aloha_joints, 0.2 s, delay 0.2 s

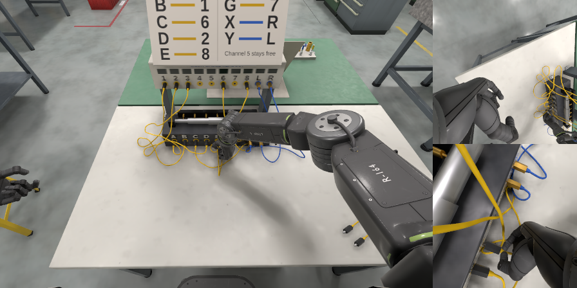R joints 74 8 -114 56 -92 49 -16, 587 1 35, 31 66 -69, -19 -66 -72, 0, tips 13 31 91, 16 44 92, 6 38 52, -9 36 47, -18 35 43. L joints 77 104 -101 97 -41 62 -101, 360 440 237, 36 -92 -16, 0 -17 99, 23, tips 14 -15 91, 14 -64 92, 6 -37 62, -8 -34 55, -18 -33 50. Torso joints 863. Base. Head 0 53. Camera 126 3 675, 61 0 -80, 0 -100 0
[1.350, 1.820, -1.763, 1.697, -0.714, 1.074, -1.759, 0.29, 0.014, -0.015, 0.091, 0.014, -0.064, 0.092, 0.006, -0.037, 0.062, -0.008, -0.034, 0.055, -0.018, -0.033, 0.050, 1.283, 0.139, -1.992, 0.986, -1.604, 0.851, -0.283, 0.00, 0.013, 0.031, 0.091, 0.016, 0.044, 0.092, 0.006, 0.038, 0.052, -0.009, 0.036, 0.047, -0.018, 0.035, 0.043, 0.863, 0.000, 0.000, 0.000, -0.002, 0.919]

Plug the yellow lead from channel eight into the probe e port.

[1.350, 1.814, -1.764, 1.692, -0.714, 1.074, -1.757, 0.29, 0.013, -0.014, 0.091, 0.014, -0.064, 0.091, 0.006, -0.037, 0.062, -0.009, -0.034, 0.054, -0.018, -0.033, 0.050, 1.257, 0.099, -1.962, 0.862, -1.560, 0.867, -0.383, 0.00, 0.017, 0.044, 0.083, 0.019, 0.031, 0.083, 0.006, 0.038, 0.052, -0.009, 0.036, 0.047, -0.018, 0.034, 0.043, 0.863, 0.000, 0.000, 0.000, -0.002, 0.918]
